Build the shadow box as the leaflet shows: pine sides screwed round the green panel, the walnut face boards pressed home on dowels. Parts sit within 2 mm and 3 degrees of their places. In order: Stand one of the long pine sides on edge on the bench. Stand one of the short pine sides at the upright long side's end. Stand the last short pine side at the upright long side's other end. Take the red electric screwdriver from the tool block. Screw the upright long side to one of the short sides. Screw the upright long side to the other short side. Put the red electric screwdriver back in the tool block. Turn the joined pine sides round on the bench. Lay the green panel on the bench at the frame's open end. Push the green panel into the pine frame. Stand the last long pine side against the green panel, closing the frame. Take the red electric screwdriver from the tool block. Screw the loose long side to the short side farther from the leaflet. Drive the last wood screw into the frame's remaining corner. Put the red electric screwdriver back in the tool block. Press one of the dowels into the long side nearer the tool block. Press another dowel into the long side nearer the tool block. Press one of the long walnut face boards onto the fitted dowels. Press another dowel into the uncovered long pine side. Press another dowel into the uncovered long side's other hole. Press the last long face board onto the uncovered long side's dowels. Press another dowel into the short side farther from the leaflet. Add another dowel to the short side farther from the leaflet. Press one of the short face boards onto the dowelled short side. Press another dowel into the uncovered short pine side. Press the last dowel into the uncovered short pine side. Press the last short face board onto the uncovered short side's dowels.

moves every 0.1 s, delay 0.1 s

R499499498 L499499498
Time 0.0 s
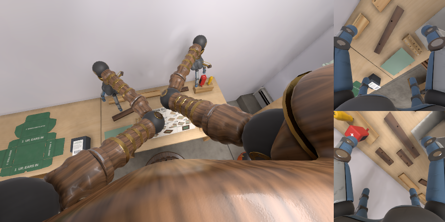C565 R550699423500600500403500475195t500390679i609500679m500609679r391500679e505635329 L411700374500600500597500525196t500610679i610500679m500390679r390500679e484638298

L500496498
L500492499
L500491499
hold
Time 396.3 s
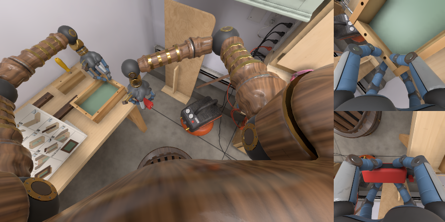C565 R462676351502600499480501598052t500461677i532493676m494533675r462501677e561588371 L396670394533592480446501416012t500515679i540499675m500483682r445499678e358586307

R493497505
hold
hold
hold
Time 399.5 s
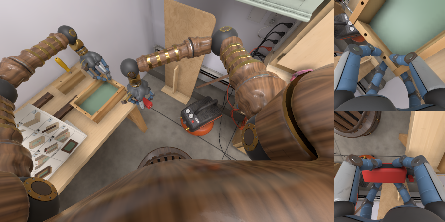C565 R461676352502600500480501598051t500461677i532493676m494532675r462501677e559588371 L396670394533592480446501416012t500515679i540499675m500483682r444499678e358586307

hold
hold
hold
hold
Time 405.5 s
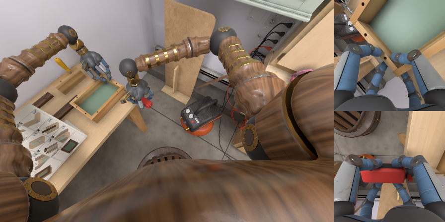C565 R460676353503600500480501598049t500461677i530491676m492531674r463502677e558588371 L396670394532593480446501416024t500522677i539500675m499479682r443500679e358585307

Lt500503501i494502503m500501500r509502501
R493497504 Lt500499502i493502502m500503500r512501499
Li491502502r514500497
Lr515500496
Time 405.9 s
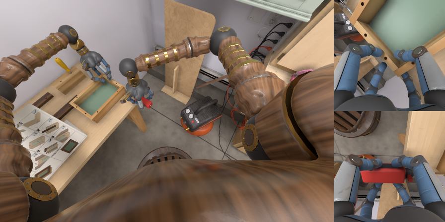C565 R459676353503600500480501598050t500462677i530491676m492531674r463502677e558589371 L396670394530593481445501416032t500528678i538500674m499477683r442501680e358585307

Lt500499500r515499496
Li491502502r517498496
Lr519498496
Lr520498495
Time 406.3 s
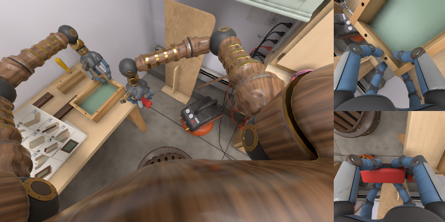C565 R459676353503600500480501598050t500462677i530491676m492531674r463502677e558589371 L396670394531593480445500416030t500527678i538500674m499478683r442500679e358585307

hold
R497497502
R499497501
R502497499 L503520495
R505498497 L501519496
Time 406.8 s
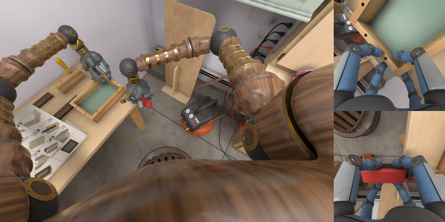C565 R460676352502600500480501598050t500462677i530492676m493532675r464503677e560589371 L396670394531593480446500416030t500527678i538500675m499478683r443500679e358585307

R507498495 L501515498e502502502
R509498493t500529484i461507473m506461474r544494472 L501510501i491503502r519499496e503499504
R511499492 L501504501i491503502e501497502
R512499492 L500496499i491501502r516498496
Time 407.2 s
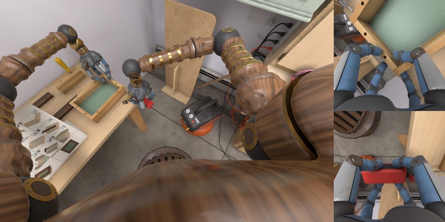C565 R463675350500600500480500598049t500464676i531492676m494533675r464505677e565589370 L396669395532592479445500416030t500527678i542501678m499478683r447500679e359584307

R513499492 L500487499i492499502r512498496
R513499491 L500478499i494498500r507499497
R511498492 L500470499i504498499r493501501
R507499494t500528485i461509473m504461474r543492472 L500470499i507499499r483502503e499484502
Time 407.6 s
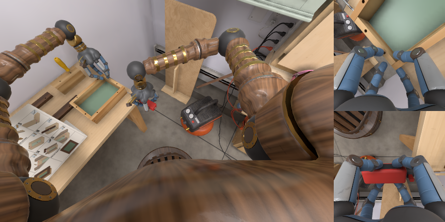C565 R469675346500600500480500598049t500464676i531492676m494533675r464505677e569589369 L395662394529594481445500416030t500527678i535500680m499478683r457499676e357579305

R504499497 L501482499m500498498r488501503e502490505
L501494500i504500500m501493500r495501502e504498504
L501500500m501493500e505502505
Lm500496499r501500500
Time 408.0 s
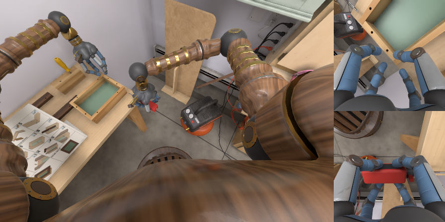C565 R470675345500600500480501598049t500464676i531492676m494533675r464505677e570590369 L395656395528594481445500416034t500527678i542500679m500474682r444500679e356576306

Rm503460473 Lm500499498
Lm500501498
R501500499
L501500498m500500499
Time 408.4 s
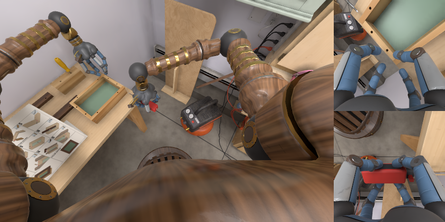C565 R470676345500600499480501598049t500464676i530492676m493533675r464505677e570590369 L395656395528594481445500417035t500527678i542500679m500473680r445500679e356576305

hold
hold
Ri461510473r544491472
hold
R502491500 L501492499t500497501i494500500m500504500r506500500
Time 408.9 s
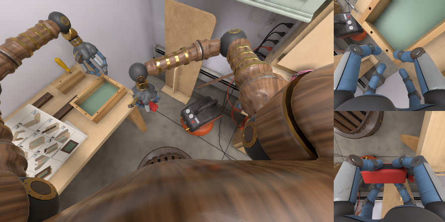C565 R470676345500600499480501598049t500464676i530493676m493533675r464505677e570590369 L395657394528594481445500417035t500527678i542500679m500473679r445500679e356576305

R502479500e500487503 L501479499i488500500r511500500
R504467505502497499500e499478505 L500465496501500501500i487500500r512500500
R508459513504493497500e499470506 L499455491502500502500i487500500r512500500
R511459521505489496500e501463506 L497451484502500504500i494500500r513500500
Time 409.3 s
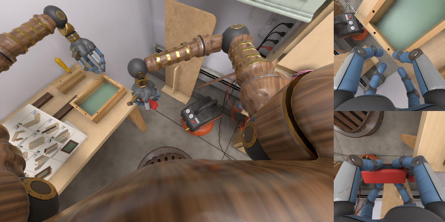C565 R471666347501600502477499597049t500464676i530493676m493533675r464505677e570581370 L395646393527595482445500416029t500524679i531500679m500476679r456500679e353569302

R513465527506487495500 L495452477503500506500i495500500r513500500
R515470530507485494500 L493456471505500507500r513500500e481470475
R516472531507485493500 L492459468506500508500t500499499i497500499m500502499r502500499e481468471
R517471530507485493500 L491461465505500509500t500500499i499500499m500500499r507500499e483470469
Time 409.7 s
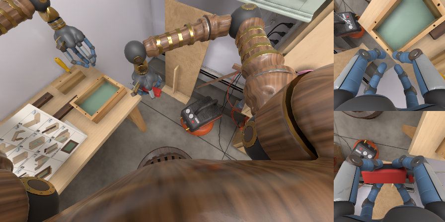C565 R477651360508599512456493590049t500464676i530493676m493533675r464505677e573565372 L392626383518598489445501416028t500524679i524500680m500477679r471500679e344555290

R518470529507485492500t501528486i461510473m503460472r544490472 L490464462504500508500m500499500e485471467
R520468528507485492500 L489467459504500507500
R521466527506486491500 L488472456503500506500
R522465526505486490500 L487477455502501504500e487484460
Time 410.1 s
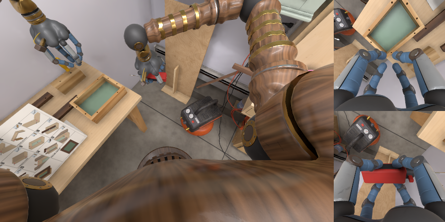C565 R485637373515596524436491576049t500463677i530493676m493532675r464504677e577550371 L386611367505600497445500416028t500524678i524500679m500476679r476500679e336542272

R523465526505487489500 L486482453501501503500e488487458
R521465525505487489500 L485486451501500502500e489491455
R516466524505486490500 L485490450500500501500e490496453
R510467524506486490500 L485493450500500501500e492499452
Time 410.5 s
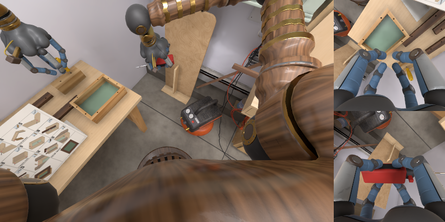C565 R495622386524591535420498560049t500463677i530493676m493532675r464504677e580536368 L379604346500600501445501417029t500524678i524500679m500476679r476500678e330537250

R506469524507486491500 L484495450e495501453
R501470524507485492500 L484497450e497503452
R498471524507485493500 L485497450e499504450
R494473523507485494500 L486497454e502503454
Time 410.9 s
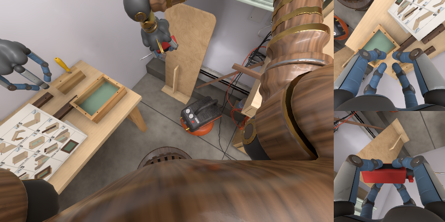C565 R496610396526584547410504543049t500463677i530493676m493532675r464504677e580528366 L372602328499600501445501417029t500524678i524500679m500476679r476500678e329537232

R491474523508485494500 L489498462
R489474522508485494500e495492498 L494499476
R488473521508485494500e497501501 L498499490
R488474521508485493500e497499500
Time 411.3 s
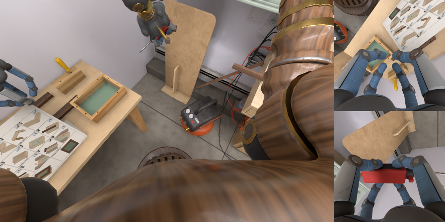C565 R491597409520575563402511519049t500463677i530493676m493532675r464504677e579522365 L367601311500600501445501417029t500524678i524500679m500476679r476500678e330539214

R489473520508486492500e498502501 L501499500
R488471516508486492500e498503502
R488471514508486492500e498499500
R489470514509487492500e498502501
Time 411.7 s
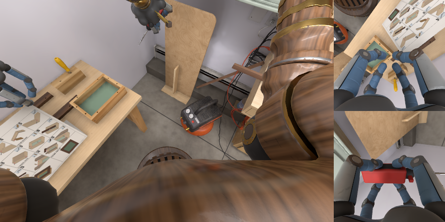C565 R485585418514565574402522499049t500463677i530493676m493532675r464504677e578521364 L367601311500600500445500417029t500524678i524500679m500476679r476500678e330539213

R489470514509487491500e499505502
R489470514508487490500e499507503
R488470513509488490500e497501501
R486471511510488491500e496499501
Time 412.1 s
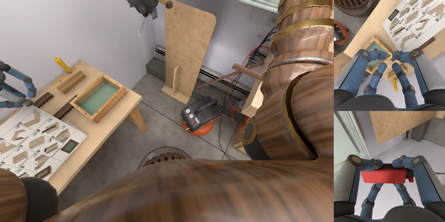C565 R479572425507554584409538483049t500463677i530493676m493532675r464504677e578522364 L367601311500600500445500417029t500524678i524500679m500476679r476500678e330539213

R484471510510488491500e496504503
R480473510511488492500e493510505
R476476510512489493500e489513506
R469481508514491494500e480508506
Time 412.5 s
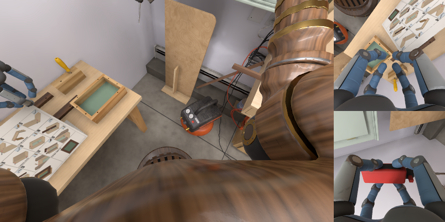C565 R472561430499542591418551475049t500463677i530493676m492532675r464504677e577523365 L367602311500600500445500417029t500524678i524500679m500476679r476500678e330539213

R461487506516492496500e470503506
R456498501517495498500e459506507
R457513494517500499500e447515508
R465528487516505498500e439522507
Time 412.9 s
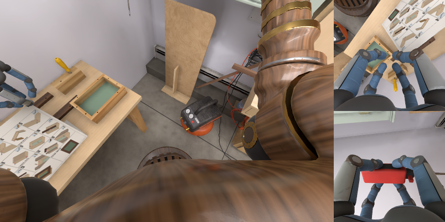C565 R452556433492519598425563481049t500463677i530493676m492532675r464504677e558528369 L367601311500600500445500417029t500524678i524500679m500476679r476500678e330539213

R476540482514510498500e435526504
R486541481511512498500e440524500
R494534483508511498500e452523498
R499522488504507498500t501528486r544490472e470518498
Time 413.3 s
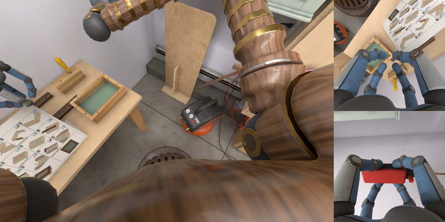C565 R444570427504501600426568502049t500463677i530493676m492532675r464504677e539535370 L367601311500600500445500417029t500524678i524500679m500476679r476500678e331539213

R501510494501503499500
hold
hold
hold
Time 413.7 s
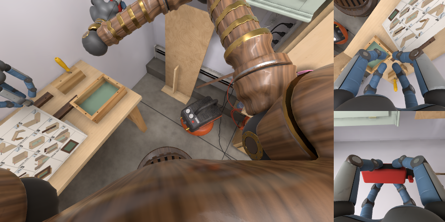C565 R443576425511497599428569510049t500463677i530493676m492532675r464504677e532539369 L367601311500600500445500417029t500524678i524500679m500476679r476500678e330539214

hold
hold
B499502505
B498506513
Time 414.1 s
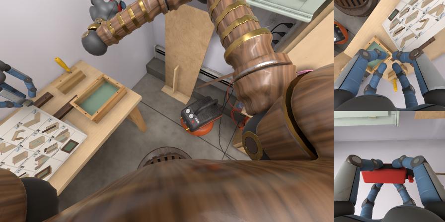C565 R443576425511497599428569509049t500463677i530493676m492532675r464504677e531539369 L367601311500600500445500417029t500524678i524500679m500476679r476500678e330539213

B497510522
B495514531
B493517540
B492520547
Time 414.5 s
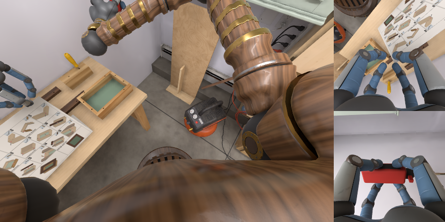C565 R442576424510498599428569509049t500463677i530493676m492532675r464504677e527539368 L367601311500600500445500417029t500524678i524500679m500476679r476500678e329539209

B491523554
B490526561
B489528567
B488530572
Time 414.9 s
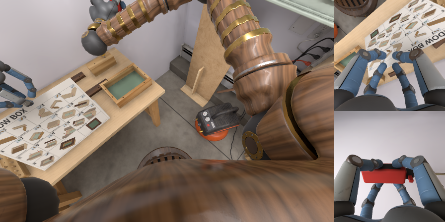C565 R442576424510498599428569509049t500463677i530493676m492532675r464504677e526539369 L367601311500600500445500417029t500524678i524500679m500476679r476500678e329539207

B487532575
B486533578
B486534580
B486534581
